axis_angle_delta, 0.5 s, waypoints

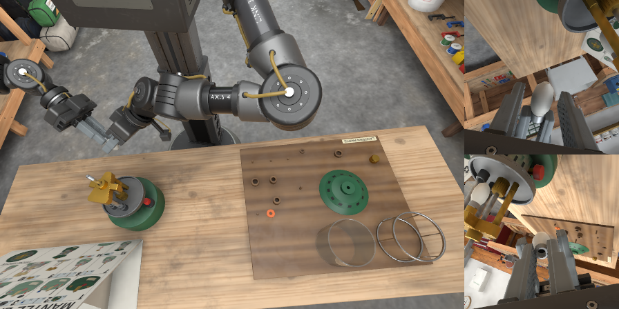R 409 -18 233, 35 71 -61, -87 0 -50, 14. L 417 5 218, 36 -71 -61, 87 0 50, 38. Base. Camera 651 413 735, -43 -13 -89, -17 98 -6

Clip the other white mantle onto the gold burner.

right position: 0.0 0.0 0.0; rotation: 0.64 0.21 0.74 0.1; gripper: 0.0
left position: 0.0 0.0 0.0; gripper: 0.0
base: 0.0 0.0 0.0
